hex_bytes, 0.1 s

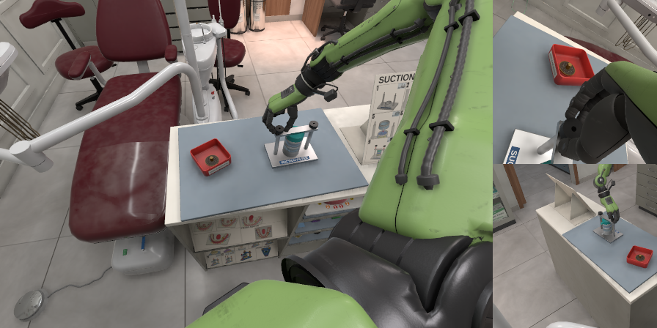R 104 481 487, 5 100 -4, -100 5 2, 25, tips 16 27 124, 23 66 125, 6 67 124, -10 43 55. Base. Camera 635, 0 81 59, 100 0 0

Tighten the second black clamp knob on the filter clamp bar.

7F77F67FD81A77B5FAA817F37DC7FF7FE8177FE8008177FE8007E6841800800800
